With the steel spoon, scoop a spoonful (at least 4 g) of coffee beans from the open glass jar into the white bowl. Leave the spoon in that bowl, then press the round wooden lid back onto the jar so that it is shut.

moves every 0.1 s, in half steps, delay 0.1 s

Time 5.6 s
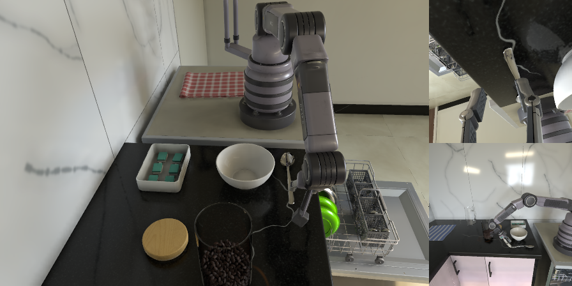C537 R546637385504582558402493517035

R496512581499508503500
R494514593501510502500
R494520593500508500500
R496536571500506500500
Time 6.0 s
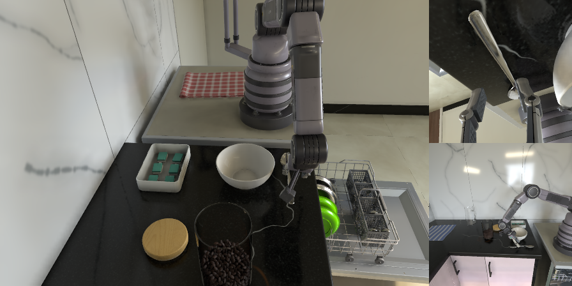C537 R544641406507582557403492524035

R501548545
R514536520
R527512504
R533500496
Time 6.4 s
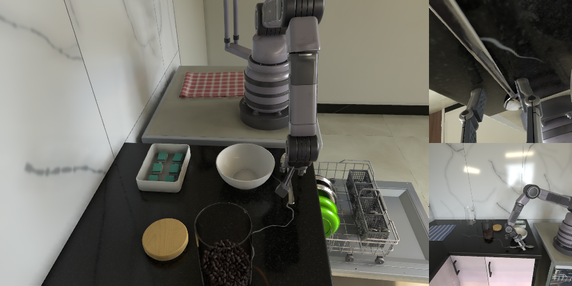C537 R547648412508582557403492525035

R529498493
R512488482501500502500
R493478471501498504500
R483472464502496506500
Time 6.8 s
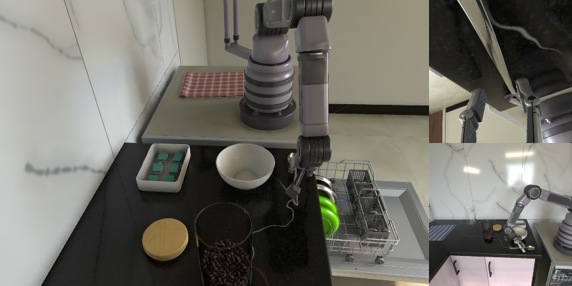C537 R550646409507582557404491525035

R482472464
R482472464500498504500
R483474468500498504500
R490484480501498504500
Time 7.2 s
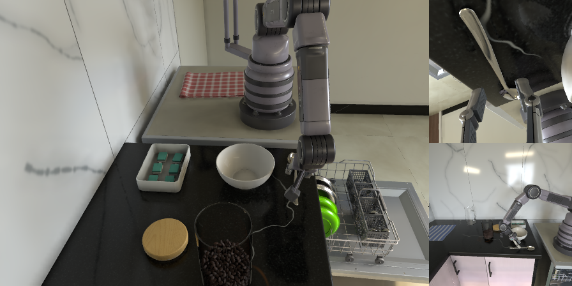C537 R547640401503582558403487523035

hold
hold
hold
R501512504501496504500
R503524507501490508500
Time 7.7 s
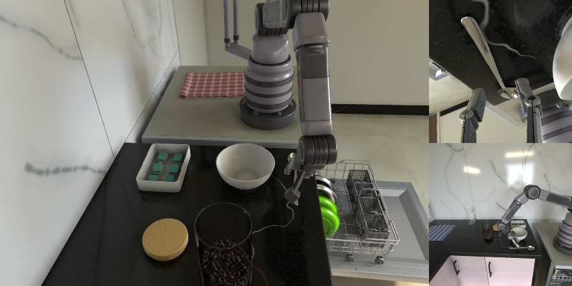C537 R546639400501581558403486522035

R504532509502488510500
R506534509501490508500
R504532505500494506500
R501524502501498502500
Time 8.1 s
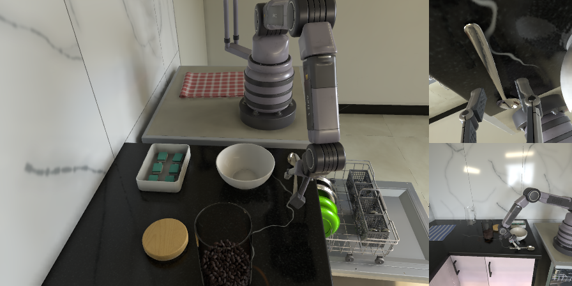C537 R547645401492580559403480514035

R500514500
hold
R498506501498500501465
hold
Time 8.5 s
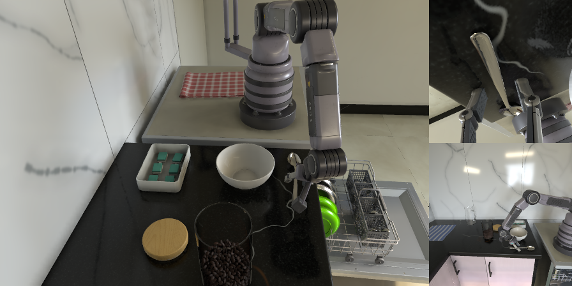C537 R547647401491580559403480513034

hold
hold
hold
R497504503501500502500
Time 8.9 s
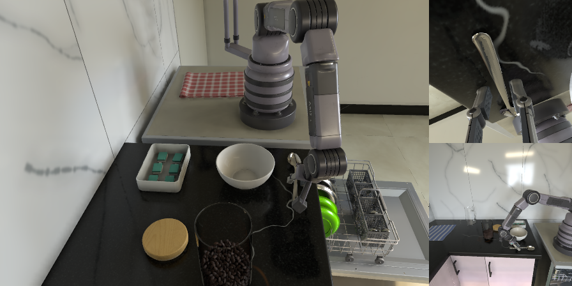C537 R547648401491580559403480513013

hold
hold
hold
hold
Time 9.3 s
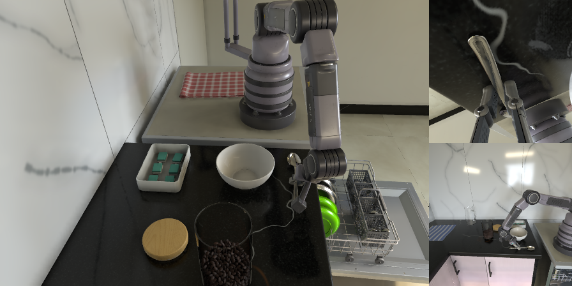C537 R547648401491580559403479513008

R496498500498512490500
R494494500496522480500
R492494501494526474500
R492498501493526477500
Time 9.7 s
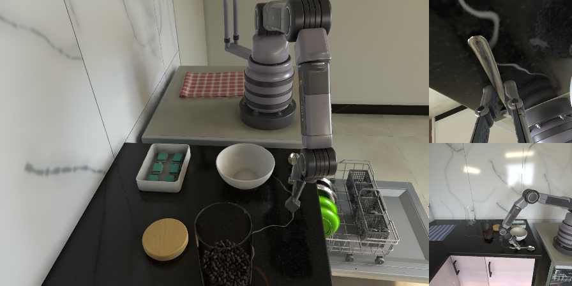C537 R546647401505582558404489524008

R494502500496520484500
R496502500497510493518
R498502501
hold
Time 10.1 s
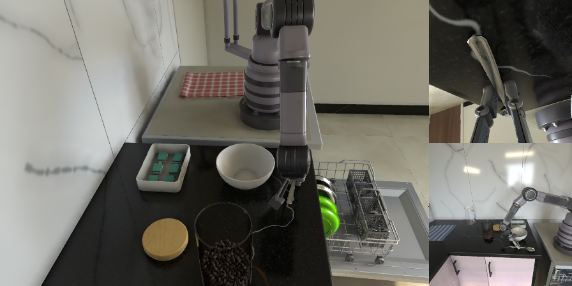C537 R545647402519582554406499535008

hold
hold
hold
hold
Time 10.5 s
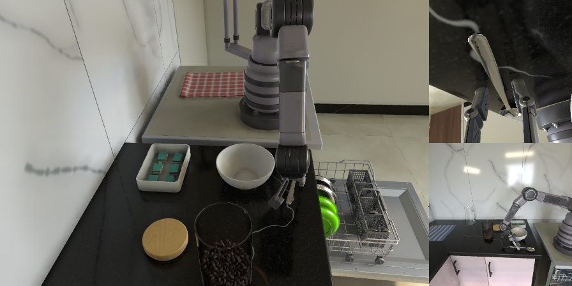C537 R545648402519582553406499535026

R500504500
R500508500501500497474
R500508500
hold
hold
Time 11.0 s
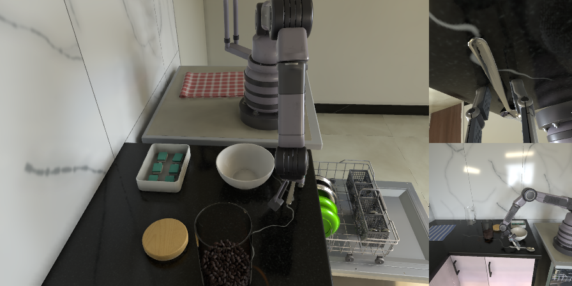C537 R544648401520582554406500535018

hold
hold
hold
hold
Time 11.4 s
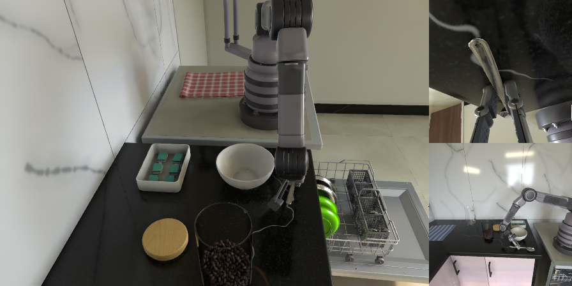C537 R544648401520582554406500535008

R499478498498502501500
R496452491497508503500
R488428464493522509500
R476418439488538518500
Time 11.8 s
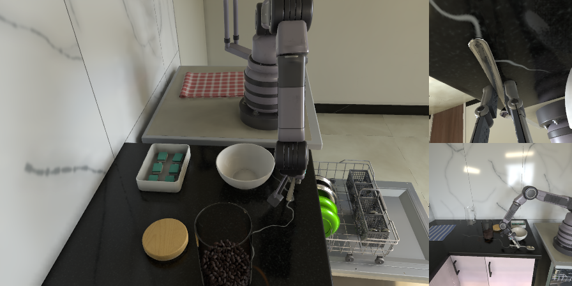C537 R544641400521583551408499540008

R464414426483544522500
R457412423480544525500
R451416429480542525500
R446414433479538528500
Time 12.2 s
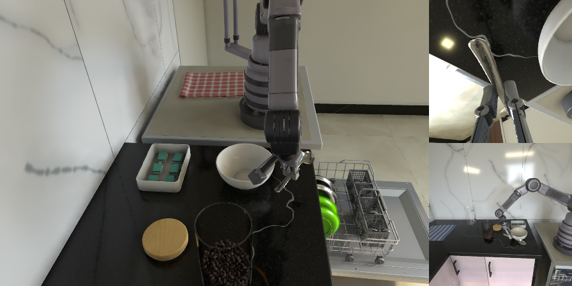C537 R537625386520591535424492564008

R441414437478534530500
R435412440476532531500
R434414442474530532500
R431416445473528534500
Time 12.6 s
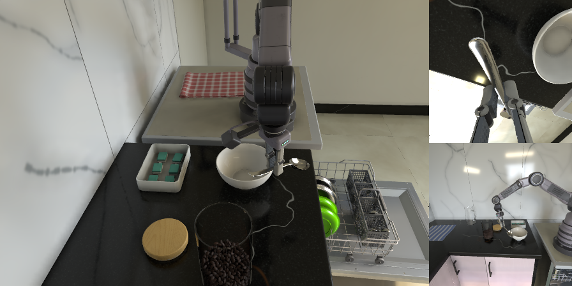C537 R522604370504599513448491585008

R427416447473526534500
R425416446471526535500
R422424445469528536500
R419434442468530538500
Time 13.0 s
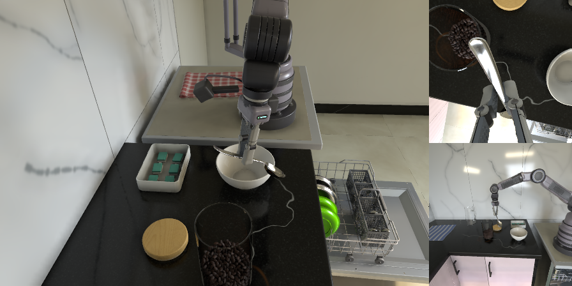C537 R506586359478597493468499595008

R414460435468532538500
R416486434470532533500
R447500459482520520500
hold
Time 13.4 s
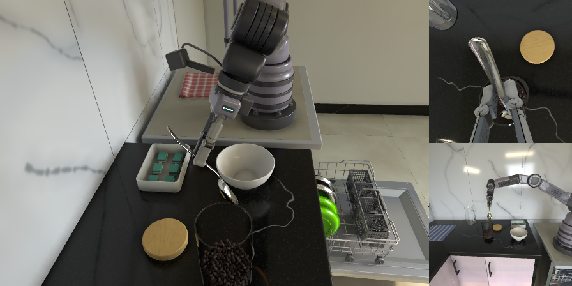C537 R489579346452586481489515598008

R499502496
R502502499500500500500
hold
hold
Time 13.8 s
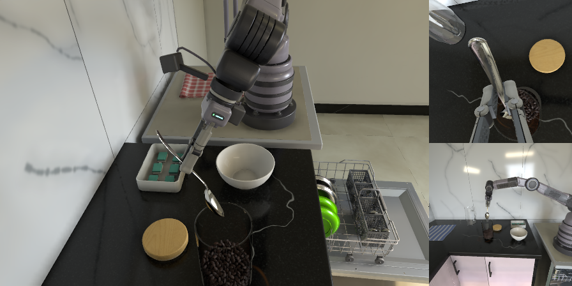C537 R488579345450584481490516598008

R507526497503500507500
R516554496506502515500
R521574494508504520500
R521580494507504523500
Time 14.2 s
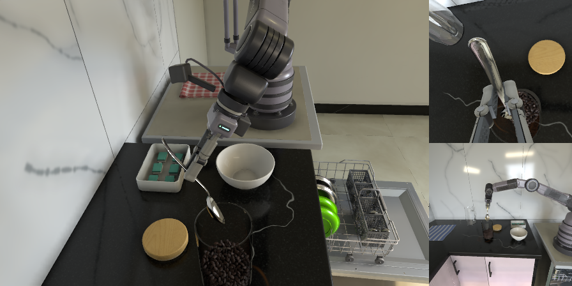C537 R490586344444581484490513599008

R519582495506504521500
R518578497505504517500
R516572498504504511500
R514564497502504506500
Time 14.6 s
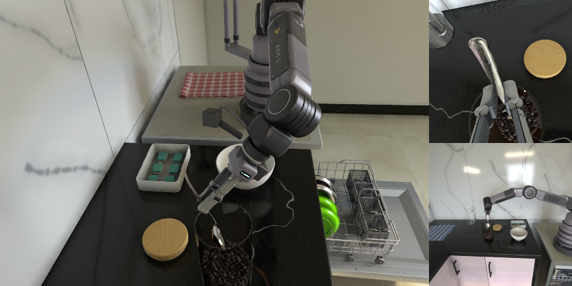C537 R494603343432572489491507599008

R509552496500504496500
R507542497497502488500
R506536498496502480500
R508536499496502474500
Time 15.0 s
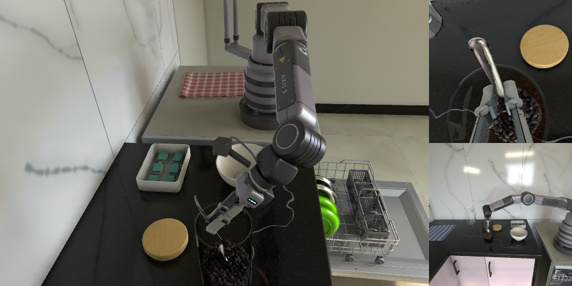C537 R496614342435575490494508600008

R510526498495502470500
R510512498494502468500
R500488500495500470500
R488470503495500472500
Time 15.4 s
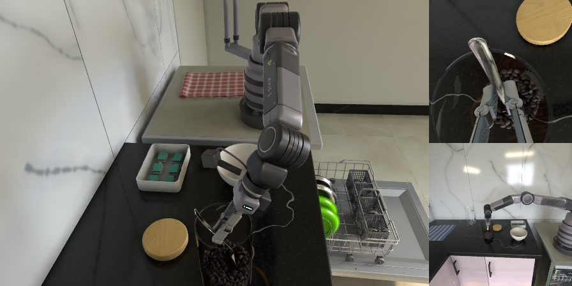C537 R498619342453587488498512599008

R480458504493500471500
R476458505493500471500
R475456508493506472500
R478462511494512474500
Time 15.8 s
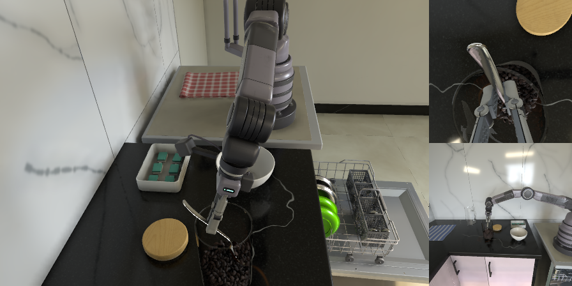C537 R494611343470594484500517599008

R480476514495520472500
R481490516496528467500
R481498518496532467500
R484500519494532468500
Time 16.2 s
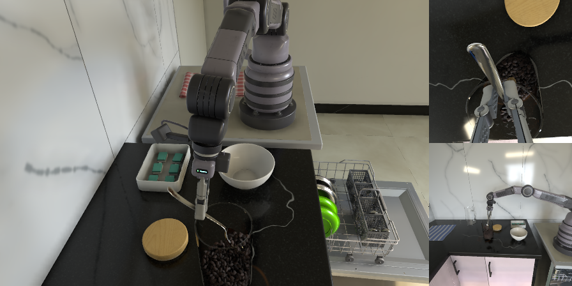C537 R490606346488598483519519596008

R484500519494532468500
R487500520494532468500
R490500523492532469500
R492498524490532470500
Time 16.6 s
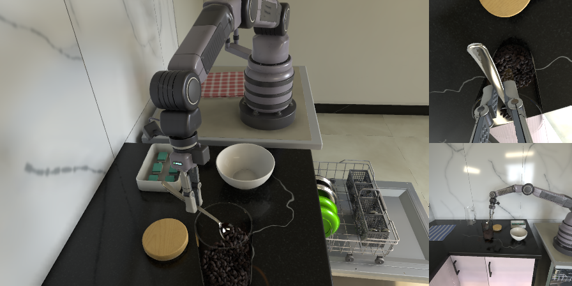C537 R486606351510597478548515586008

R493498526490530470500
R496500527488530468500
R500502526484530470500
R504504526481530473500
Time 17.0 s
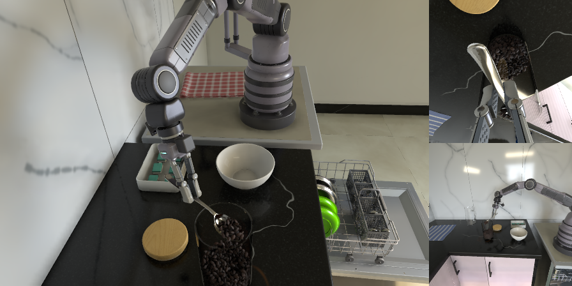C537 R485606356524592467567509573008

R507506528479528474500
R505504530479526474500
R500494539480512478500
R495486552484496481500
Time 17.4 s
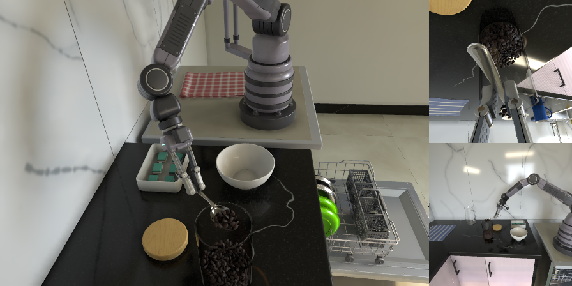C537 R487607363533578447583503555008

R491488570491480488500
R493498585499468496500
R496510588502464499500
R499520584502464499500
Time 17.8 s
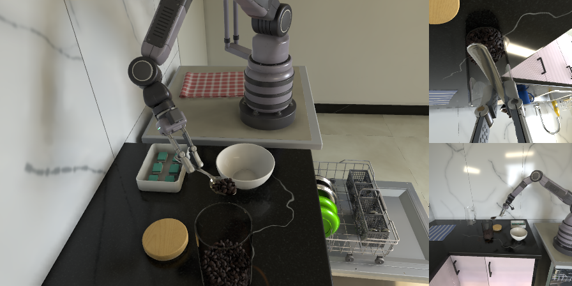C537 R485605378547572449573501568008

R503530583500464500500
R503536578499464498500
R504542576499466498500
R505544573500468500500
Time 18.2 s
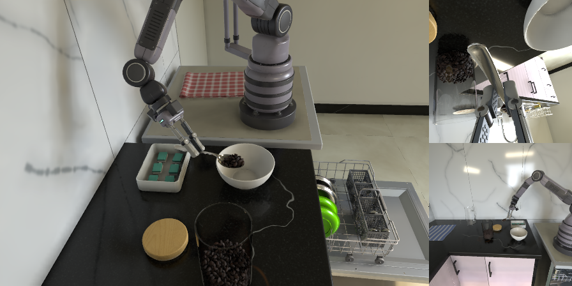C537 R485611394558572461555500583008

R505546573502466499500
R504546569502468499500
R504544559500474500500
R502540544501480502500
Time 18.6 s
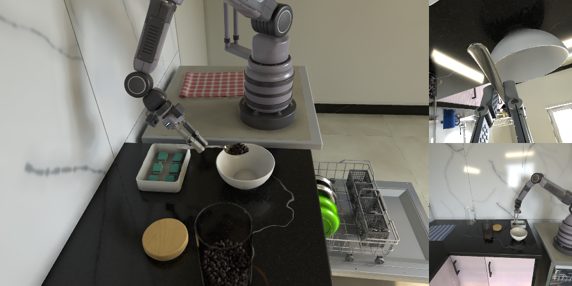C537 R487622412566572478531500595008

R501524523
R500508506500496500500
hold
hold
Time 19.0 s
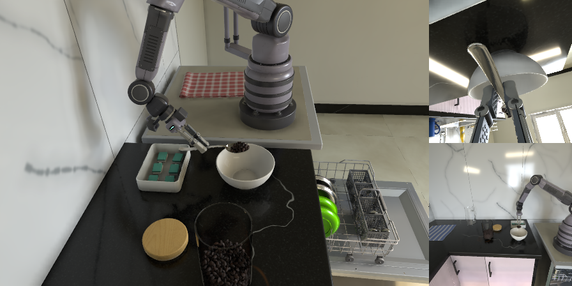C537 R487626416567572483524500597008

hold
hold
hold
R504496500503502514500
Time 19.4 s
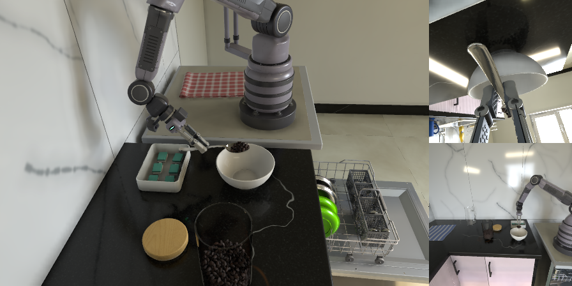C537 R487626416567572483524500597008

R509494501507502529500
R512494502514500540500
R514494503518498545500
R516492502517498547500
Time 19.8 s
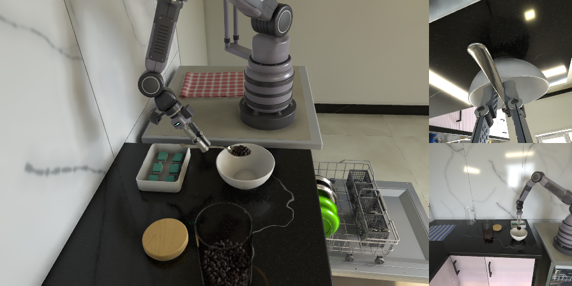C537 R489625416549587489524499597008

R518488502514500551500
R524480495510500552500
R529476486505500552500
R531478486505500545500
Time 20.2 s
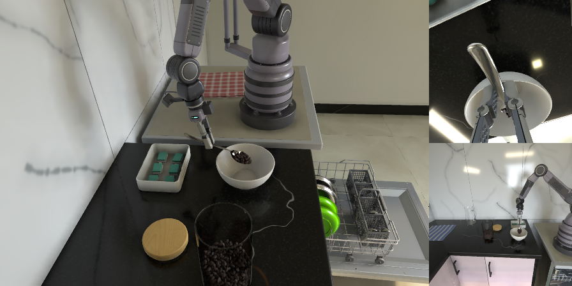C537 R493622416513599498524499597008

R530482490508500538500
R529484493509500535500
R529484493510500537500
R532484494512500542500
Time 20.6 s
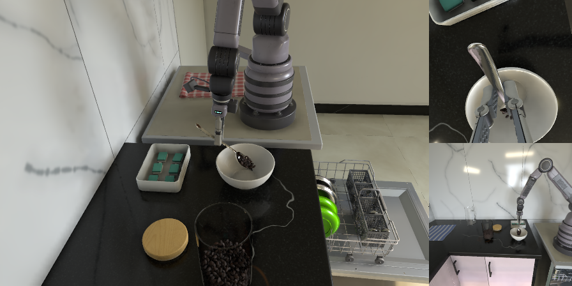C537 R500618413483599503524501597008

R533482491513502549500
R536478488512502553500
R536472488512500551500
R529456491508500538500
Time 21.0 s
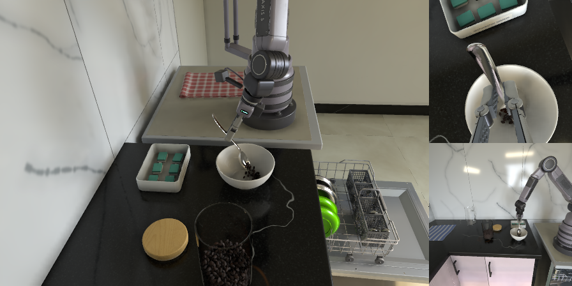C537 R507614411449585512524500597008

R514440486505500524500
R495430461504502509500
R481426430503504497500
R476428413500504489500
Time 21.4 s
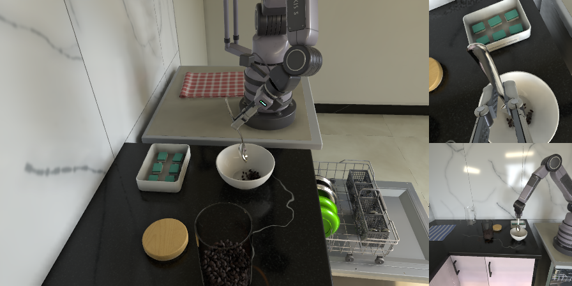C537 R509601405438576516524499597008

R477430404497502486500
R477432399490498485500
R477434397483492485500
R475442394482488488500
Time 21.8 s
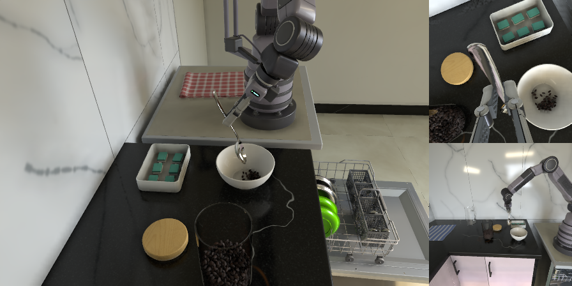C537 R504586384446583513525501597008

R469450390481484490500
R463466390482480492500
R456480395483478496500
R450500399486476501500
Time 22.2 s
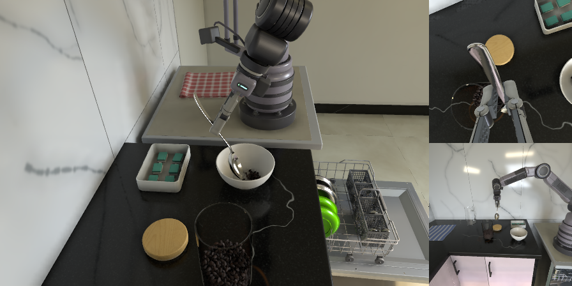C537 R497576361452588496513512598008

R451512414487478505500
R469512448493486505500
R488504481497494503500
hold
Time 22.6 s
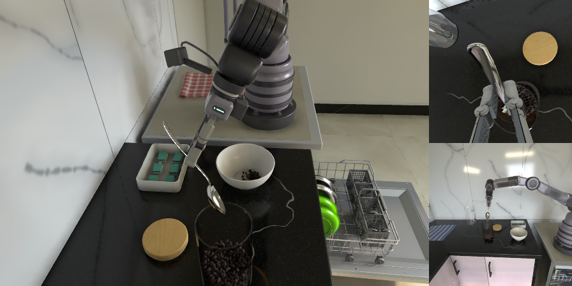C537 R489578347452586484500518598008

hold
R507526497502500506500
R515552494507502512500
R519570493509502518500
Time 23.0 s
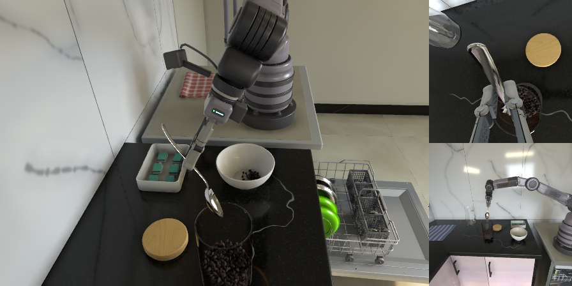C537 R490582346449585485499517599008

R520576492510502520500
R520580492509500518500
R519582493507500517500
R515574494504498511500
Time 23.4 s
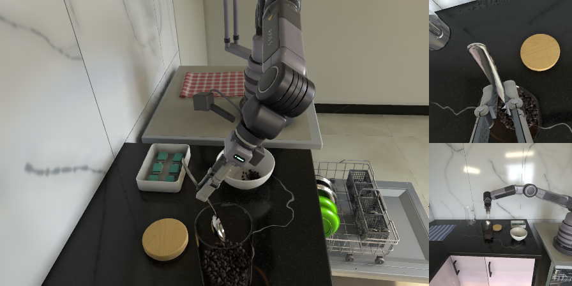C537 R494598344438578491498510599008

R513566495503498507500
R509554496499500498500
R507544497496502491500
R504538499493504481500
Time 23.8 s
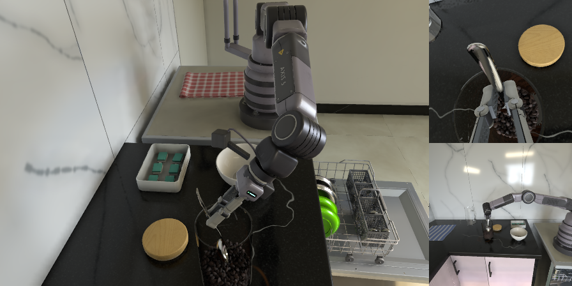C537 R496610343435576491497509600008

R504536499492504475500
R507532495491506471500
R510524494490508470500
R503500497492508469500
